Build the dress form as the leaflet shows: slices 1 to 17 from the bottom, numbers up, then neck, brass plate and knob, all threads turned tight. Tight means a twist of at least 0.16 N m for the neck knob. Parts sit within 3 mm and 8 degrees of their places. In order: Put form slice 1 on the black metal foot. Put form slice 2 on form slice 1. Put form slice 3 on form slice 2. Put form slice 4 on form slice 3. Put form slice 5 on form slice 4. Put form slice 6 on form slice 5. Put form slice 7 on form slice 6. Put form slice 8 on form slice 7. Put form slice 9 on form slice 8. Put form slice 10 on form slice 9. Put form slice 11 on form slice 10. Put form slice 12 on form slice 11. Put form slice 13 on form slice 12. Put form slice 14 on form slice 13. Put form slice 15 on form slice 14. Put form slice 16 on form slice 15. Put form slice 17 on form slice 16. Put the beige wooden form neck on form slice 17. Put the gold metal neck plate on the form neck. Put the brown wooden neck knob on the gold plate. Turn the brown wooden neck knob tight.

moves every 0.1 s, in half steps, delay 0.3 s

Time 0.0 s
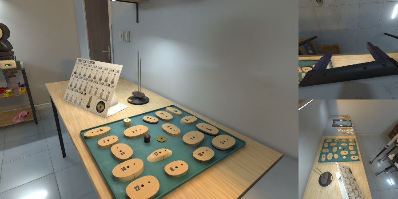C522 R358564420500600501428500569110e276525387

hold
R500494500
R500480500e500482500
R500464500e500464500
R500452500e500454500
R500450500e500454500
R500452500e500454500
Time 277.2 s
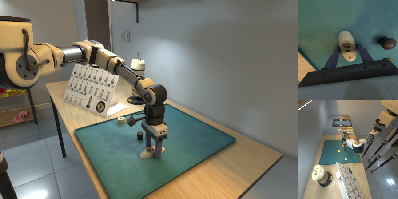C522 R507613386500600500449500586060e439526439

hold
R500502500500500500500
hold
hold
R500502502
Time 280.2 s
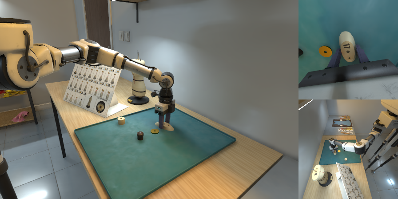C522 R521612437501600501559499581046e434525440

R498506500500500502508
hold
R498506498500498500513
hold
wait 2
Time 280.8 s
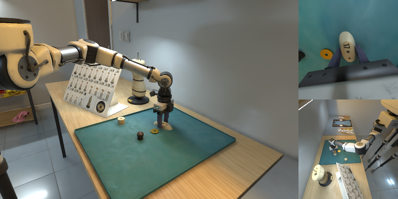C522 R520612438500600501559499581046e434525440

hold
hold
hold
hold
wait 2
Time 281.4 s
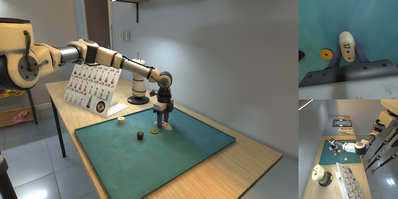C522 R520612438501600501559499581052e433525440

R502500500498500502500
R504496500489500509500e522498497
R504490498479500515500
R499492490485500511500
R491498483494500504500
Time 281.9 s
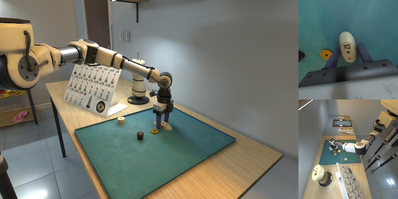C522 R520612438499600500559501581059e435525440

R482500477
R482502477500500500497
R489504485
hold
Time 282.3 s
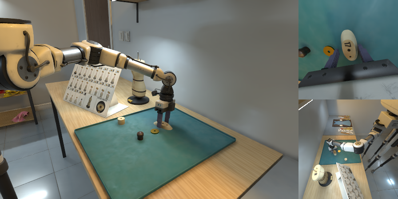C522 R519611435493599491558512580059e436525439

hold
R500502500498500500497
hold
R500502500500500500497
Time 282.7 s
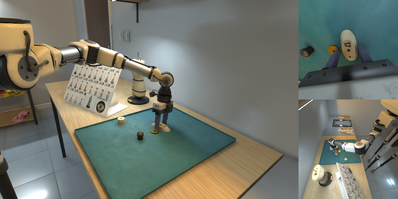C522 R517611433493599491558511580056e435525440

hold
R500500500500500502497
hold
R500500500500500500497
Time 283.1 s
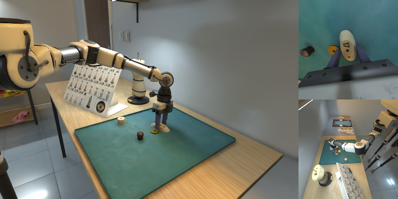C522 R517611432493599491558512580050e435525440

hold
R500502500500500500497
hold
R500502500498500502500
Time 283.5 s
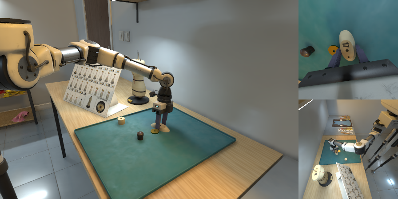C522 R517611432493599491558512580045e435525440

R500498502489500509500
R500494502479500515500
R500496498479500513500
R497498492485500509500
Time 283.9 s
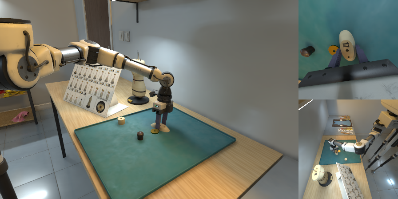C522 R517611433490599488558516580044e436526439

R493500488
R491502487498500502500e496492500
R491502487
R491504487500500500516
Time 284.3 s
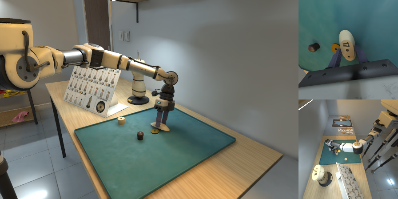C522 R516610432483596477556529578044e439529438

hold
R498504496498500502500
hold
hold
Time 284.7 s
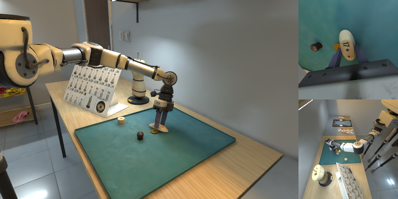C522 R515610430484596477556528578043e438527439

hold
R498504500502500500500
R491506491510500493500
R485506483517500487500
R485508481517500487500
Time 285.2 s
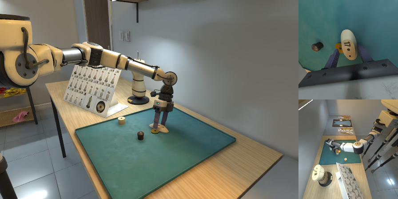C522 R515610429483596477556529578059e438527439

R491506487515500489500
R500506498510500493500
R505504508506500496497
hold
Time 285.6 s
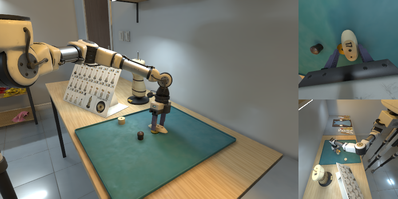C522 R512611426491599488558515580059e431524440

hold
hold
R502500500500500500497
hold
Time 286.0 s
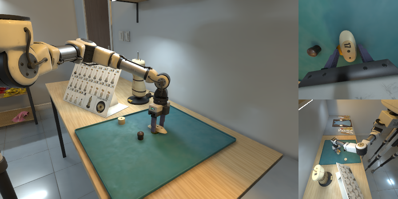C522 R513612427494600492558510581057e431524440

R500500500500500500497
hold
R500500500500500500497
hold
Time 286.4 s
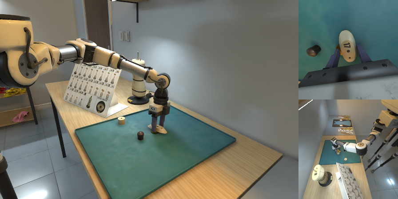C522 R513612427494600492558510581050e431524440

R500500500500500500497
hold
R500500500498500502500
R500496502489500509500e518502499
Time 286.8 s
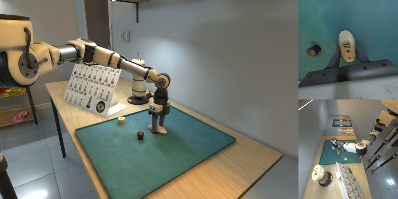C522 R513612427494600492558510581047e431524440

R500492500477500518500
R500490500471500522500
R498490496471500520500
R493494490479500513500
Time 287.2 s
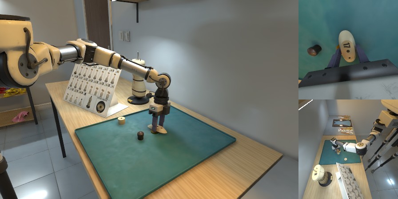C522 R513611427489599486558517580046e434525440

R491496487490500507500
R491498487
R491500489
R493504492511500491500e480480505
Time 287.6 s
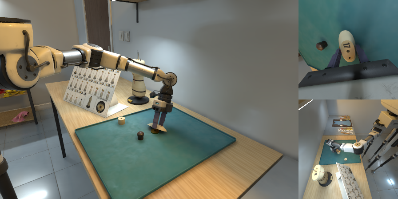C522 R512609426478592469554538575046e438529439

R498506496523500482513
R498504498519500487500
hold
hold
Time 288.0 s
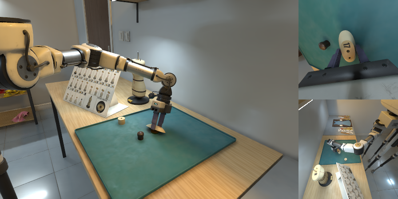C522 R511610424481595475556532577046e434526440

hold
R498500500512502503500
R496500500525506510500
R494502500542508523500
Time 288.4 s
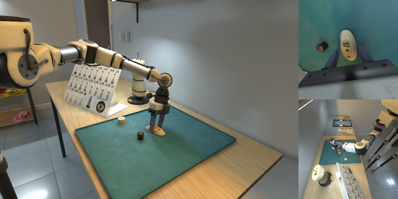C522 R510610424485597480557525579059e433525440

R492504501554508534500e602454467
R492502501561508544500
R494498502559506546500
R498498502549504541500
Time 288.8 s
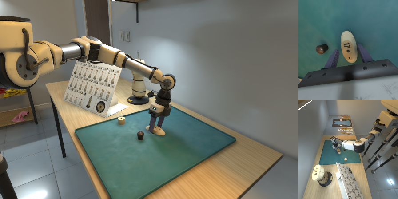C522 R509610424473596503558513580059e446518436

R500500500534502532500
R502500498517500517500
hold
hold
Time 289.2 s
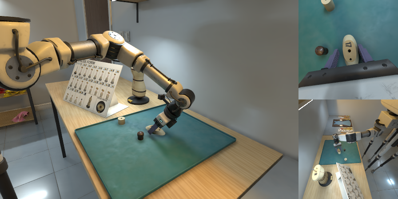C522 R509610424447575539559500581059e469519425

R498500500
R500500500500502500500
R500504504500504500500e502494498
R500506506500508500500
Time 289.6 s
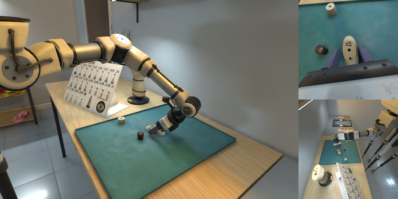C522 R509610423443571542559499581059e470520424

R500504504
hold
hold
R500502500500500500483
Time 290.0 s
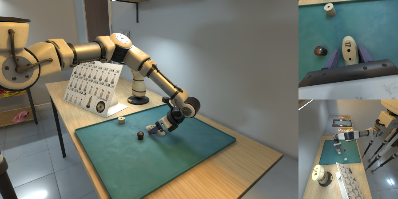C522 R509611424445571544562499579059e471519423

hold
hold
hold
hold
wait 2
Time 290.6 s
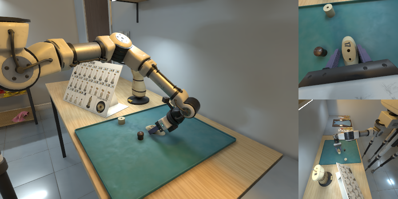C522 R509611424445571544562499579047e471519423

hold
R500490500
R500472502
R497444514498502500500
R492422531498504500500e467440514
R485404553498506498500e453424517
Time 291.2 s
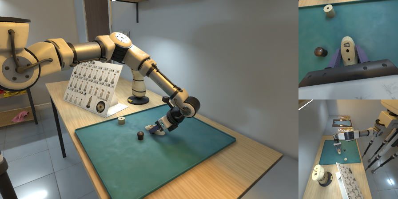C522 R509608424445571545562499579046e470517424

R481396571498508498500e439420518
R477396582498508498500e435424514
R478400588500510498500e434428508
R478402592500510498500e436436504
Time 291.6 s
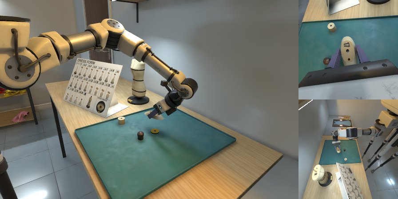C522 R506589435448572546565499576046e460502427

R478404596500510500500e440450504
R478406598500508500500e441474510
R478408598500508500500
R477408600502508502500e456480505
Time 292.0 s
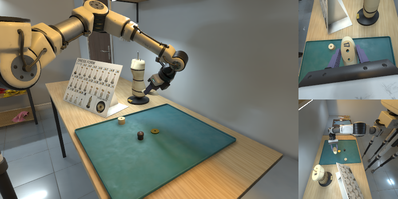C522 R501567454452573549571499571046e446488429

R479408602502506502500e464492506
R479412604502506502500e474492502
R477416604504506502500e486486495
R479416604504506502500e492498501
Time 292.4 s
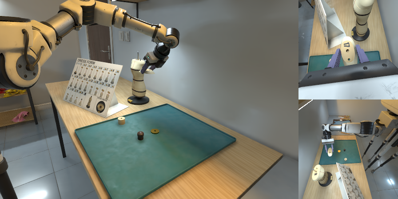C522 R496546476454573551574499567046e436485431

R479422606504506502500e498512506
R479442602502506502500e508514505
R478464592e514514501
R473490584502504500500e512518505
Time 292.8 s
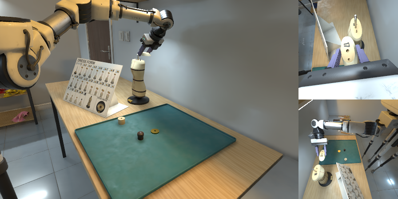C522 R491528498455571554577499564046e434485431

R471510578
R474518558
R482518533
R493510513
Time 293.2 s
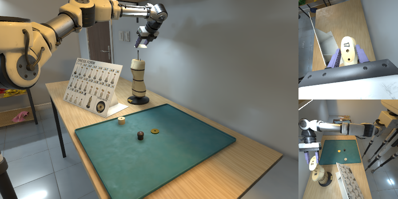C522 R484524517456571555578500562046e437489432

hold
hold
R500502500
R500502500
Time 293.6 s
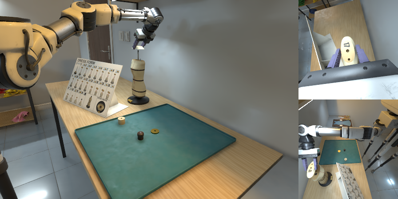C522 R482527521457571556578499562046e436491433

R500506500
R502512500
R500518500
R500520500
R500518500
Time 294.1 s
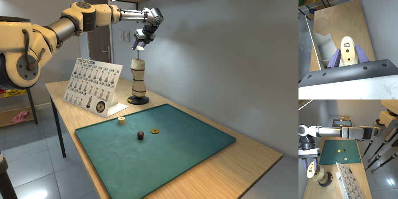C522 R482528521457571556578499562046e436492433

R500516500
R500512500
R500510500
R500510500500500500500
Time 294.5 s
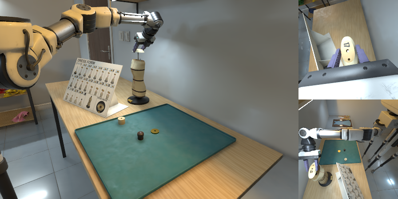C522 R482532522457571556578499562046e436494434

hold
hold
R502502500
R502496500
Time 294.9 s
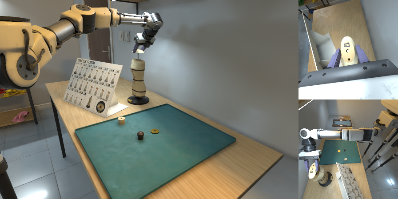C522 R482532522457570557578498562046e435494434

hold
hold
R500502500
R500506500
R500510500
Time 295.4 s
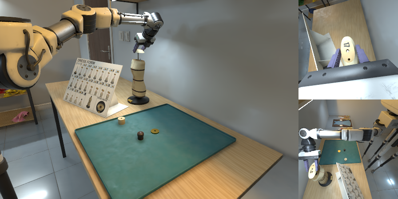C522 R482532522456570556578499562046e436494434

R500508500
hold
hold
hold
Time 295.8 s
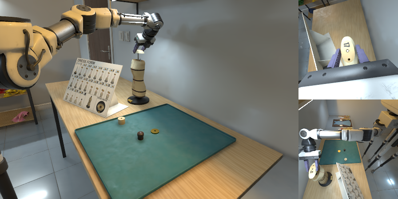C522 R482533522457570556578499562046e435494434

R500510500
R500522500e498504502
R500534500e496506502
R500540498
R500536498
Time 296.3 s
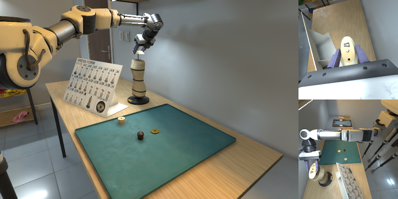C522 R482535522457570556578499562046e435495435

R500524500
R500512500
hold
hold
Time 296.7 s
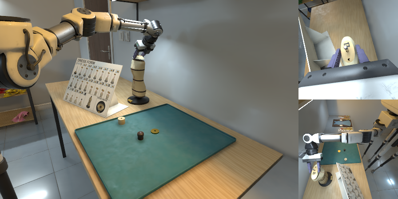C522 R482542522457570556578499562046e435497436

R500502500500500500517
hold
hold
hold
hold
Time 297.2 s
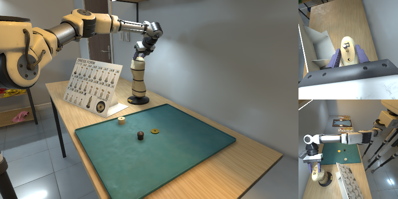C522 R482543521456570556578499562046e434497436

hold
R504498496
R511496487
R524492468
R539486447
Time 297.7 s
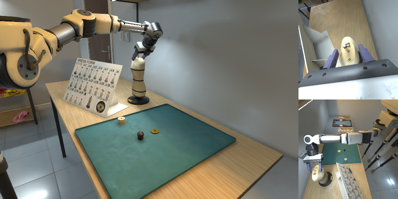C522 R482543521456570556578499562063e434497436

R546488435e515478489
R542494433500498500500
R526508434498496500490
R510526437498492500500
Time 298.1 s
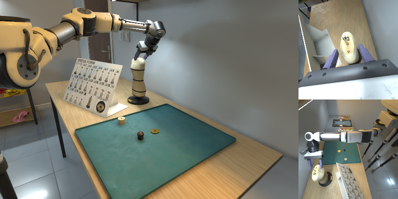C522 R489541513457570557579499562063e436494434

R494546432500488500500
R485564419500486500500e482508507
R480576409498482500500e487516509
R476582403498480500500e489524511
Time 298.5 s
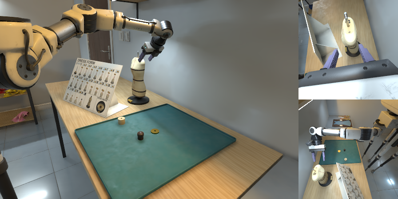C522 R493544499454570555576499565056e436494434

R471588402498480500500e491532513
R469590402498480500500e499526508
R468590404500478500500e506516504
R466590404500478500500e510520503
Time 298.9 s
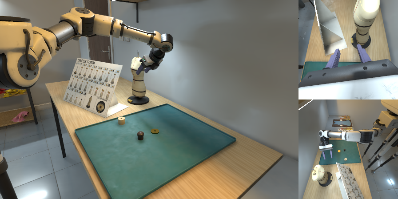C522 R489561479448571548567498574053e432498436

R466588404498480500500e518516501
R466588408498480500500e518528503
R469578418498480500500e514536505
R473568430498484500500
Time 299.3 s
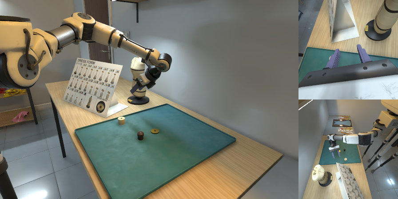C522 R482581459442571540555498583053e434502437

R480550447500488500500
R486532467500492500500
R493516482498496500500
R498506494498498500500
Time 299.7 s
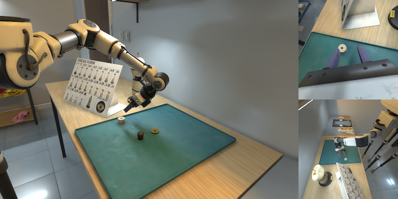C522 R476597442437571532544499590053e437510438

hold
hold
R494504502
R486510505
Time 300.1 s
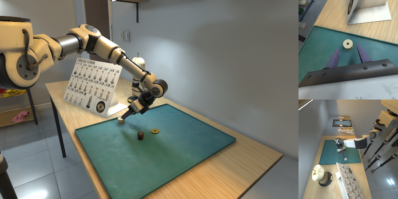C522 R474600439436571530542499591053e437511438

R475520512
R465526514
R465532514
R473536512
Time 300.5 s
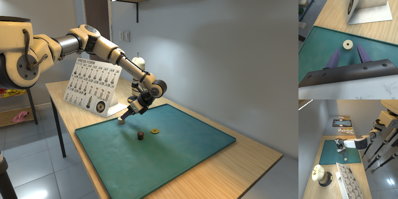C522 R472601439436571530542499591053e434512439

R484532507
R492522505
hold
hold
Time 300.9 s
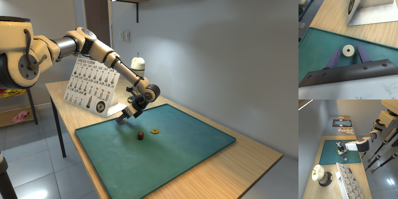C522 R466609442436571530542499591053e431516440

R500500498500500500477
hold
hold
hold
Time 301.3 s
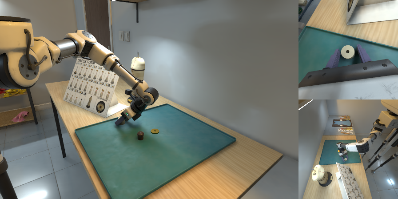C522 R465610443436571530542499591053e430517440

hold
hold
hold
hold
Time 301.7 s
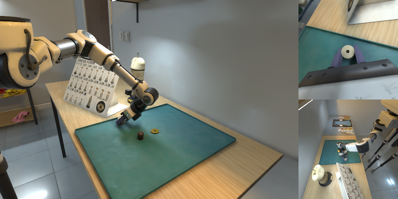C522 R465610443436571530542499591035e431517440

R500488502e504484498
R502470504
R507444510500502498500
R509424519500506498500
R518404537500512498500
R528392552498516498500e483426485
